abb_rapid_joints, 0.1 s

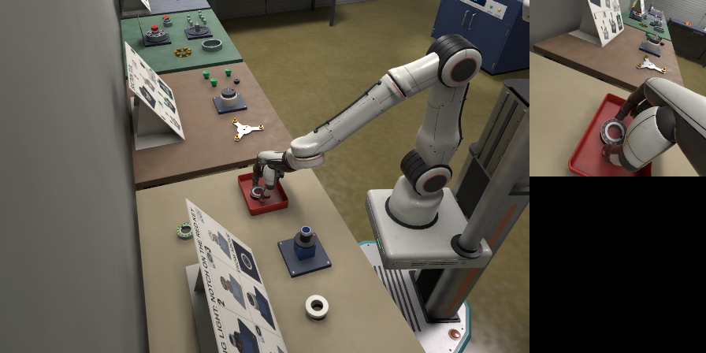R joints -8 -1 131 -69 48 116, 568 -48 27, 31 10 -95, 29 -96 0, 33, tips 22 30 177, 21 103 178, 9 64 89, -14 61 79, -31 59 72. Torso joints 405. Base. Camera 553 853 904, 0 -74 -67, -100 2 -2
MoveAbsJ [-7.6,-1.0,130.7,-69.5,47.8,116.3], vmax, fine, tool0;
g_MoveTo 32.6;
Set_thumb [21.7,29.9,176.7];
Set_index [21.5,103.5,177.7];
Set_middle [9.0,64.1,89.2];
Set_ring [-14.5,60.9,79.3];
Set_little [-31.0,59.2,71.7];
Set_torso [405.0];
Set_base [0.0,0.0,0.0];

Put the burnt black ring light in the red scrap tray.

MoveAbsJ [-7.5,-0.6,131.0,-70.2,47.2,117.5], vmax, fine, tool0;
g_MoveTo 17.6;
Set_thumb [22.4,40.8,175.1];
Set_index [22.7,92.3,175.8];
Set_middle [9.0,64.2,89.2];
Set_ring [-14.8,61.3,79.0];
Set_little [-30.2,58.7,72.5];
Set_base [-0.1,-0.1,0.0];
